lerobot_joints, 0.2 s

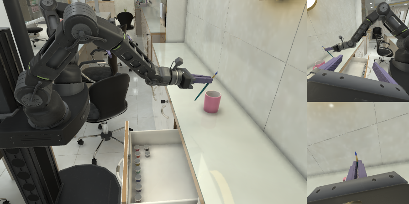R joints -8 36 2 108 6 -42 158, 742 -73 408, 97 17 -18, 17 -98 -6, 7. L joints -41 -35 -59 137 30 60 57, 355 146 484, 29 -92 -26, -94 -21 -28, 110. Torso joints 581. Camera 423 -900 779, 8 87 -50, 100 -9 0
{"right_j1.pos": -8.3, "right_j2.pos": 36.1, "right_j3.pos": 2.1, "right_j4.pos": 108.4, "right_j5.pos": 6.3, "right_j6.pos": -41.8, "right_j7.pos": 158.0, "right_grip.pos": 6, "left_j1.pos": -40.9, "left_j2.pos": -35.4, "left_j3.pos": -58.6, "left_j4.pos": 136.8, "left_j5.pos": 30.0, "left_j6.pos": 59.6, "left_j7.pos": 57.5, "left_grip.pos": 100, "t1.pos": 581.4}

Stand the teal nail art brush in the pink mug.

{"right_j1.pos": -7.1, "right_j2.pos": 43.7, "right_j3.pos": 5.8, "right_j4.pos": 98.3, "right_j5.pos": 3.2, "right_j6.pos": -42.0, "right_j7.pos": 155.9, "right_grip.pos": 1, "left_j1.pos": -41.1, "left_j2.pos": -35.3, "left_j3.pos": -58.8, "left_j4.pos": 136.8, "left_j5.pos": 30.1, "left_j6.pos": 59.7, "left_j7.pos": 57.4, "left_grip.pos": 100, "t1.pos": 581.5}
